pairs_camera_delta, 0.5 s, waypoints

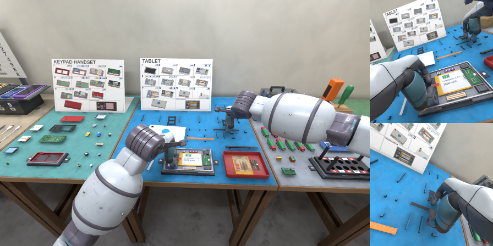R 217 26 861, -4 76 64, 19 -63 75, 3, tips 24 41 133, 27 75 135, 9 54 93. L -43 145 695, 25 75 61, 9 61 -79, 4, tips 24 -39 133, 27 -73 135, 9 -55 81. Base. Camera 555, 0 -80 -60

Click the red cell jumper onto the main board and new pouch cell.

R: position x=+0 y=+0 z=+0 grip=-1 thumb thumb_x=+0 thumb_y=-1 thumb_z=+0 index index_x=+0 index_y=+0 index_z=+0 middle middle_x=+0 middle_y=+0 middle_z=+0 | L: position x=+0 y=-4 z=-2 rotation rx=+0.7 ry=-4.8 rz=+5.5 grip=-2 thumb thumb_x=+0 thumb_y=-1 thumb_z=+1 index index_x=-1 index_y=-1 index_z=+0 middle middle_x=+0 middle_y=+1 middle_z=+10 | base forward=+0 left=+0 turn_left=+0.0
